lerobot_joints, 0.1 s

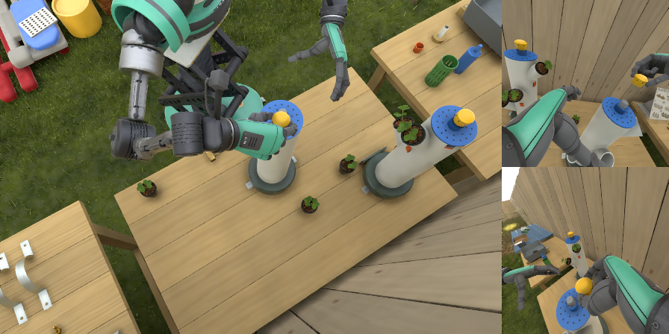R joints 52 63 5 98 100 -90 40, 473 -324 525, -1 75 -66, 100 1 0, 16, tips 13 28 123, 15 73 125, 7 45 63, -10 43 56, -22 42 51. L joints 79 25 -58 103 74 -54 71, 479 -144 439, -27 -77 -57, -94 34 -1, 96, tips 16 27 114, 21 -121 115, 4 -121 116, -12 -122 112, -28 -115 94. Torso joints 245. Base. Camera 571 -629 1138, -16 29 -95, 88 48 0
{"right_j1.pos": 51.7, "right_j2.pos": 63.1, "right_j3.pos": 4.8, "right_j4.pos": 97.9, "right_j5.pos": 100.5, "right_j6.pos": -90.3, "right_j7.pos": 39.9, "right_grip.pos": 16, "right_thumb_x.pos": 13.1, "right_thumb_y.pos": 28.2, "right_thumb_z.pos": 122.9, "right_index_x.pos": 14.7, "right_index_y.pos": 73.2, "right_index_z.pos": 124.9, "right_middle_x.pos": 6.7, "right_middle_y.pos": 44.6, "right_middle_z.pos": 62.8, "right_ring_x.pos": -10.5, "right_ring_y.pos": 43.2, "right_ring_z.pos": 55.8, "right_little_x.pos": -22.2, "right_little_y.pos": 42.4, "right_little_z.pos": 50.7, "left_j1.pos": 79.5, "left_j2.pos": 24.7, "left_j3.pos": -57.9, "left_j4.pos": 103.2, "left_j5.pos": 73.8, "left_j6.pos": -53.7, "left_j7.pos": 71.2, "left_grip.pos": 100, "left_thumb_x.pos": 15.5, "left_thumb_y.pos": 27.0, "left_thumb_z.pos": 114.2, "left_index_x.pos": 21.1, "left_index_y.pos": -121.1, "left_index_z.pos": 114.5, "left_middle_x.pos": 4.3, "left_middle_y.pos": -121.3, "left_middle_z.pos": 116.2, "left_ring_x.pos": -12.1, "left_ring_y.pos": -122.0, "left_ring_z.pos": 112.2, "left_little_x.pos": -27.8, "left_little_y.pos": -115.0, "left_little_z.pos": 94.1, "t1.pos": 244.9, "forward.pos": 0.0, "left.pos": 0.0, "turn_left.pos": 0.0}

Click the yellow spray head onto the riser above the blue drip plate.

{"right_j1.pos": 43.9, "right_j2.pos": 61.8, "right_j3.pos": 9.3, "right_j4.pos": 108.4, "right_j5.pos": 98.8, "right_j6.pos": -85.7, "right_j7.pos": 47.4, "right_grip.pos": 1, "right_thumb_x.pos": 18.4, "right_thumb_y.pos": 67.9, "right_thumb_z.pos": 103.1, "right_index_x.pos": 25.3, "right_index_y.pos": 18.0, "right_index_z.pos": 93.9, "right_middle_x.pos": 6.7, "right_middle_y.pos": 44.6, "right_middle_z.pos": 62.7, "right_ring_x.pos": -10.7, "right_ring_y.pos": 43.5, "right_ring_z.pos": 55.7, "right_little_x.pos": -21.8, "right_little_y.pos": 42.4, "right_little_z.pos": 50.7, "left_j1.pos": 79.5, "left_j2.pos": 24.6, "left_j3.pos": -58.0, "left_j4.pos": 103.2, "left_j5.pos": 73.8, "left_j6.pos": -53.7, "left_j7.pos": 71.2, "left_grip.pos": 100, "left_thumb_x.pos": 15.4, "left_thumb_y.pos": 27.2, "left_thumb_z.pos": 114.1, "left_index_x.pos": 21.2, "left_index_y.pos": -120.3, "left_index_z.pos": 114.9, "left_middle_x.pos": 4.3, "left_middle_y.pos": -121.3, "left_middle_z.pos": 116.3, "left_ring_x.pos": -12.1, "left_ring_y.pos": -122.1, "left_ring_z.pos": 112.2, "left_little_x.pos": -28.5, "left_little_y.pos": -117.8, "left_little_z.pos": 91.1, "t1.pos": 244.8, "forward.pos": 0.1, "left.pos": 0.0, "turn_left.pos": 0.0}
